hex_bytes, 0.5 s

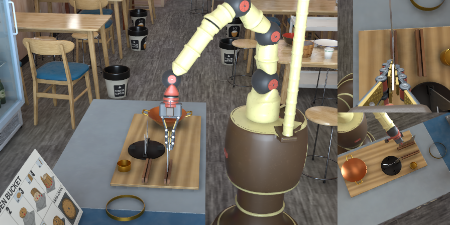R 5 932 1699, -3 95 -32, -100 0 8, 2. Camera 1052, 0 42 91, 100 0 0

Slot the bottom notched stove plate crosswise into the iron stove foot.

81C80F7967F781781CFFF
